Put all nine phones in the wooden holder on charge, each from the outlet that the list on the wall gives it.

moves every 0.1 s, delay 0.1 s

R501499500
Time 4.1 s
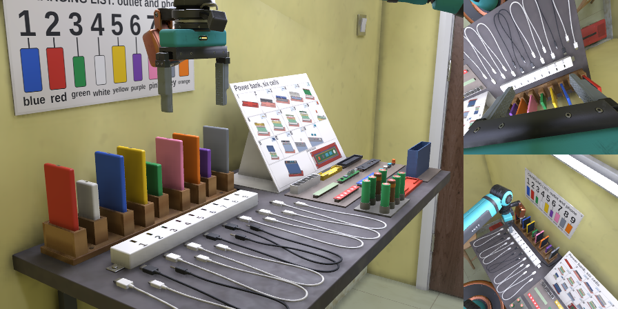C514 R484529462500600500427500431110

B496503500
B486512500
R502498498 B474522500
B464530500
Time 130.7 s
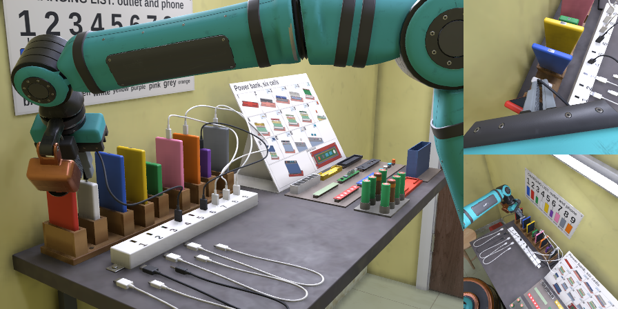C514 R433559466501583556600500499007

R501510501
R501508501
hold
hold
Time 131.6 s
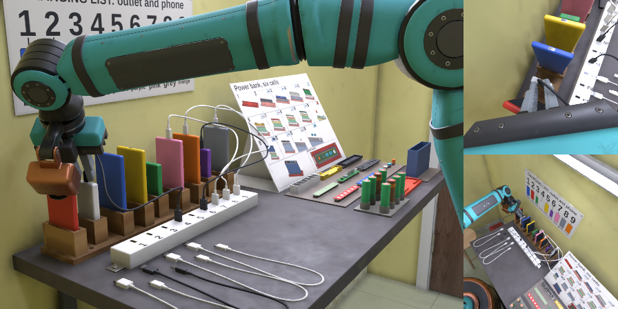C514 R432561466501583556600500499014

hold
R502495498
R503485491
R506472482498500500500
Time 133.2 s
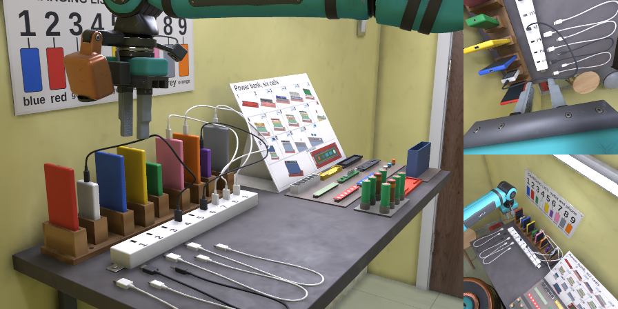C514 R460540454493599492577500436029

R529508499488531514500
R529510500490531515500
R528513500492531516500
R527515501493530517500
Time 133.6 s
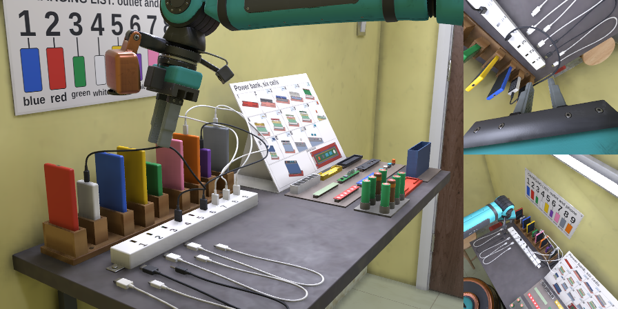C514 R470544453471595485547500411029

R525519502495530518500
R524521503497531517500
R523524503499532516500
R521526504501532514500
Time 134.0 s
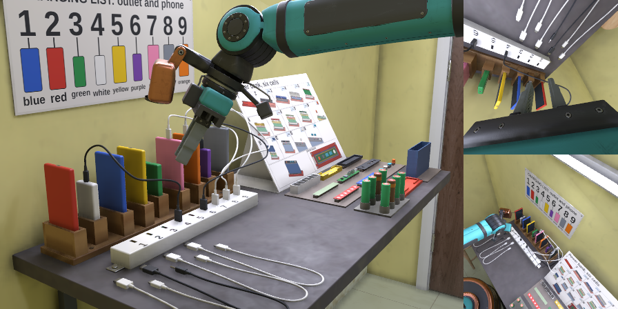C514 R478551454448585494509499400029

R518527504502530511500
R514526504503528507500
R510527505502526504500
R507528506502524502500
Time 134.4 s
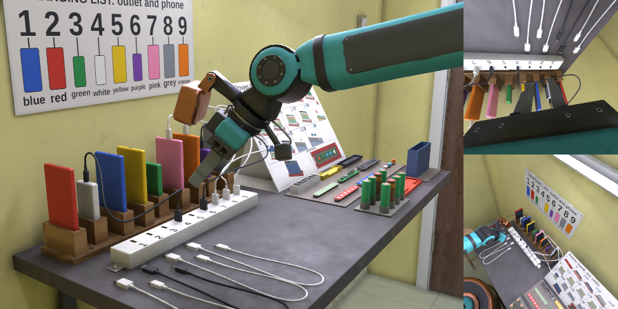C514 R484561456440578517472499404029

R504533507501522501500
R501537509501520500500
R496539510501515500500
R492537511501510500500
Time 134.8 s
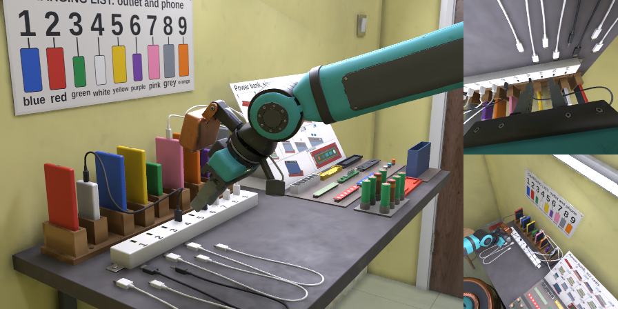C514 R485573459446577533447500415029

R494524507
R497511503500502500500
hold
hold
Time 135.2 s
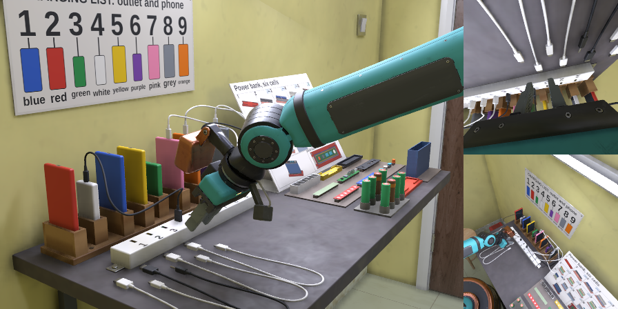C514 R483582461448577537442500418029

hold
R500505501503501504500
R499510503506502508500
R498514503508502511500
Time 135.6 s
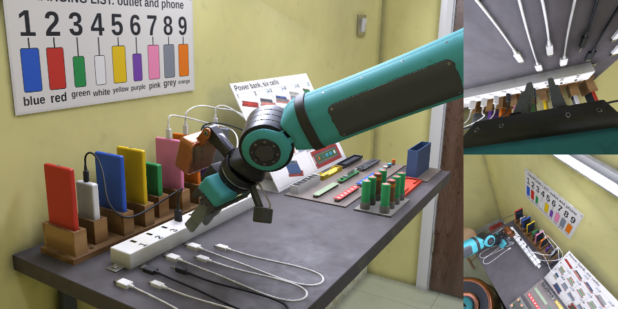C514 R483582462447576538442500419029

R498512501508501510500
R499511500506501508500
R500510499505501507500
R500512499
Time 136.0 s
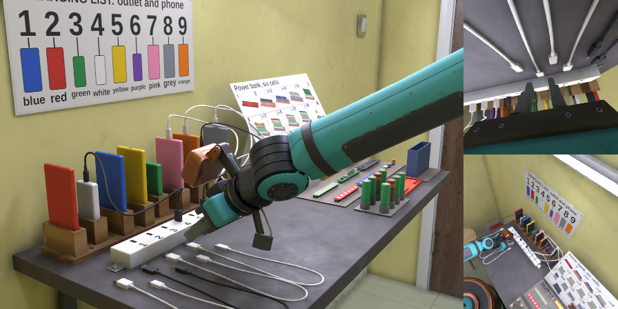C514 R482587462440565546440501420029

R500513499502500503500
R500509500
hold
R501500500
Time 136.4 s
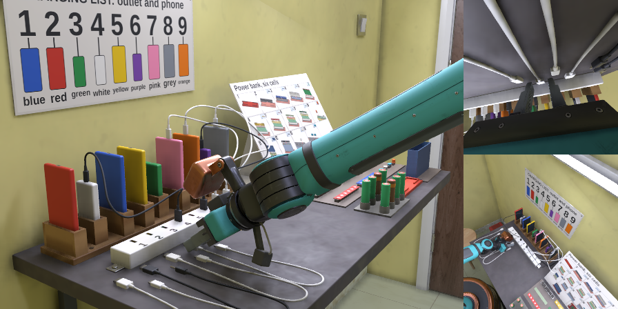C514 R482592462437561548440500420029

hold
R501499499500500500470
hold
hold
hold
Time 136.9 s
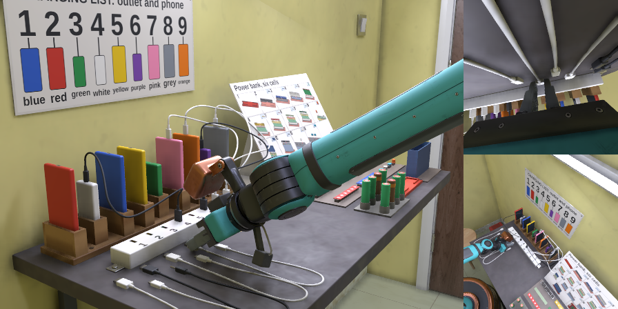C514 R482592462437561548440500420015

R500499500
hold
hold
R501499500
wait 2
R501494500499500498500
R502490500497500496500
R502489499495499494500
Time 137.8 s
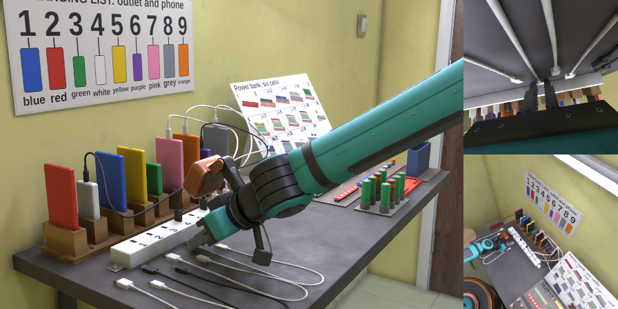C514 R482591462438562547440500420014

R502493499494498492500
R502495498494496491500
R503495498494494491500
R503494497494490492500
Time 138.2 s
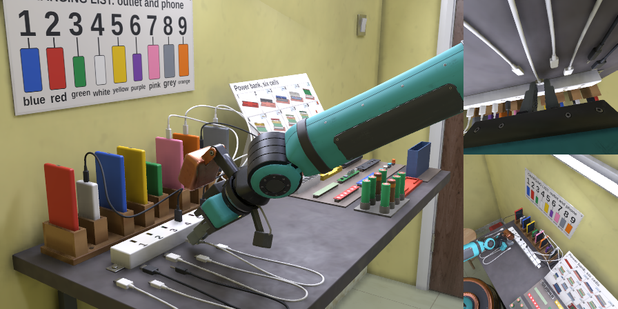C514 R482589462443571541442501418014

R504494497495487492500
R503494497496485493500
R503494497496483493500
R503494497497480494500
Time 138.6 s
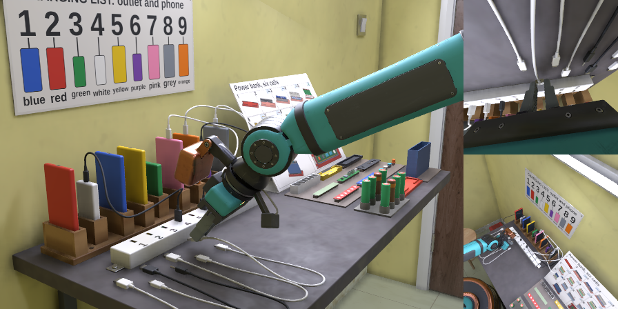C514 R484587461445579528456501410014

R504493497498477495500
R504494497499476497500
R505493497499475499500
R505493497499473500500
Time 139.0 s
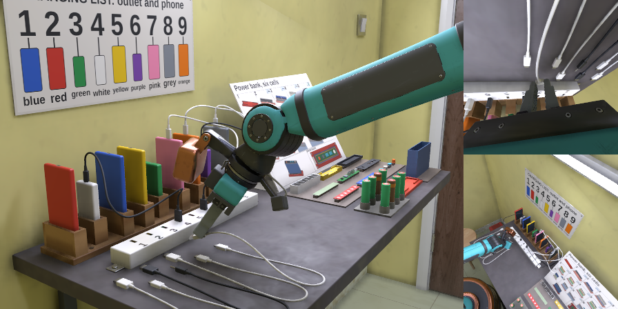C514 R485585460445583510482500402014

R506493497500471500500
R506493497500470500500
R507493498500469500500
R507494499499468500500
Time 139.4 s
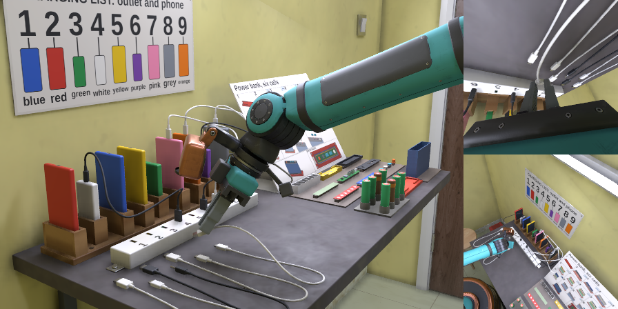C514 R486583459445583490518500402014

R507494499500468500500
R507494499500468498500
R508495499502468496500
R508495500505469493500
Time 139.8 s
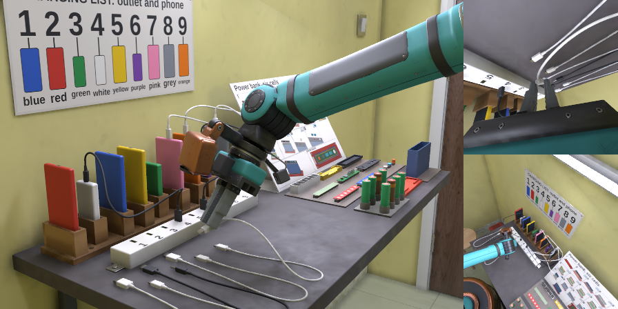C514 R489581459453583470555500416014

R508496501509471490500
R508496501515478485500
R507497502520486482500
R507497504524493480500
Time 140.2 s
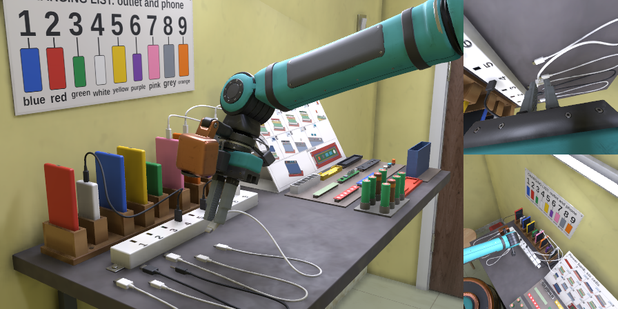C514 R491580459476592469579500439014

R506497506526497480500
R505497507527499481500
R504497508527500481500
R504498508527500481500
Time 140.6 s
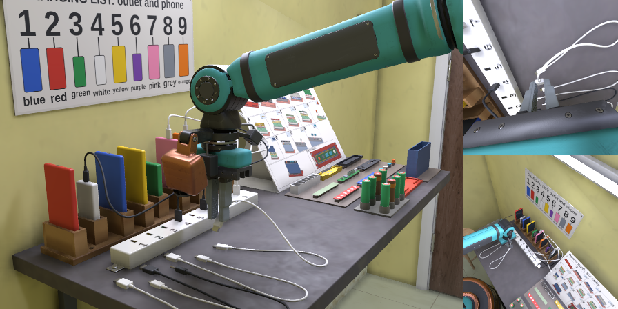C514 R493580462500600499581499442014

R503499509527500481500
R502499511527500481500
R500498513527500481500
R495498521523500484500
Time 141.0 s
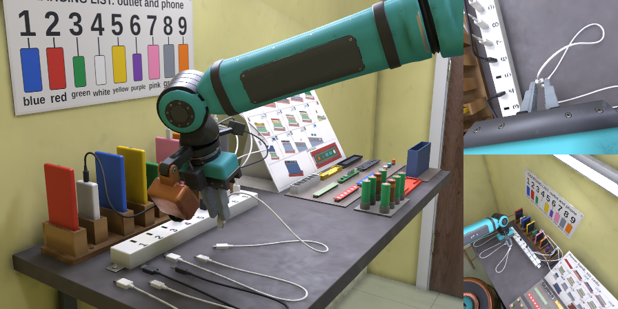C514 R494579465523592531581499442014

R488498529518500487500
R479499536511500493500
R472500538
R468500535
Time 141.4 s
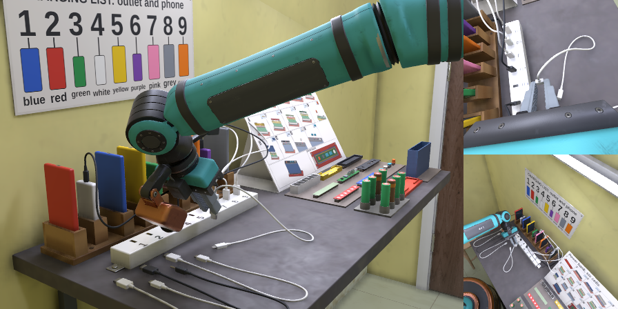C514 R490579474536580548581499441014

R469500530
R479500519
R490499509
hold
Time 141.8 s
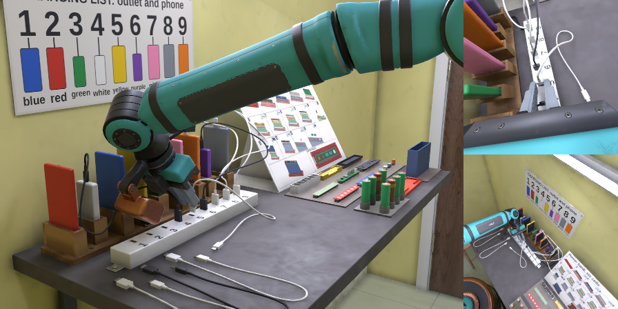C514 R478580485536579549581500441014

hold
hold
hold
R502501499
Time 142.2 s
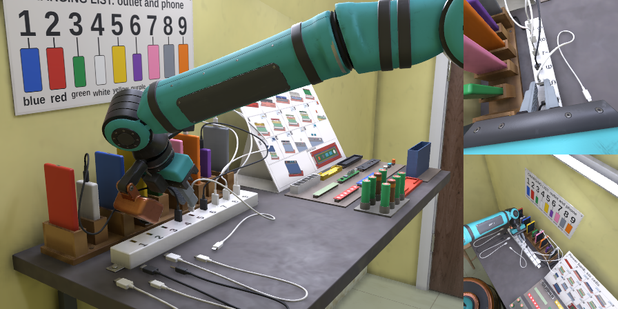C514 R478580485536579550581500442014

R502502499
R501503499
R501503499
R501504500
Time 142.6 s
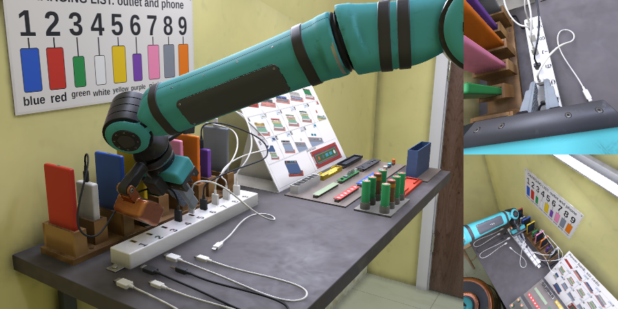C514 R478581485536579550581500442014

R502504500
R502504500
R502504500
R501505500
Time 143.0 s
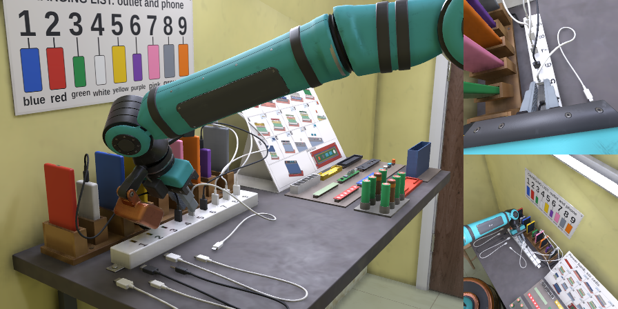C514 R478582485536579550581500442014

R501506500
R501507501
R501508501499500500500
R501509501
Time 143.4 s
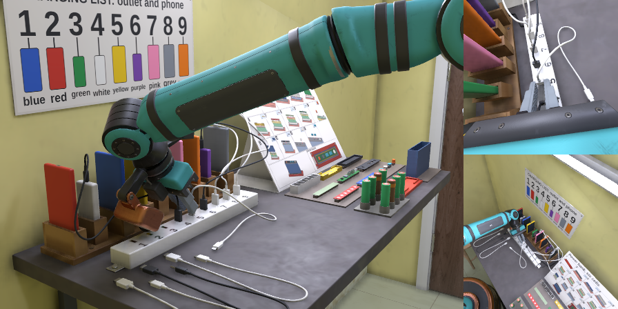C514 R478583485536579550581500442014

R502507500
R502507500
hold
hold
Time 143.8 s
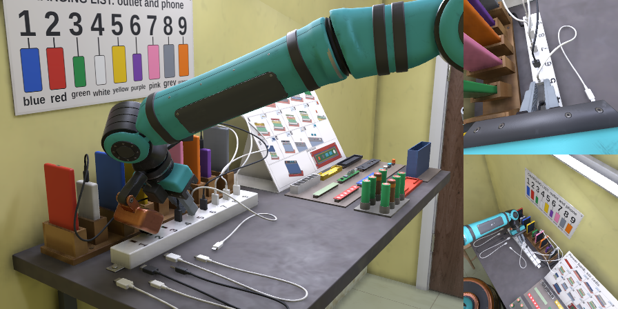C514 R478584485536578551581500442014

R502502501
R502497501498500501514
R502496501
hold
hold
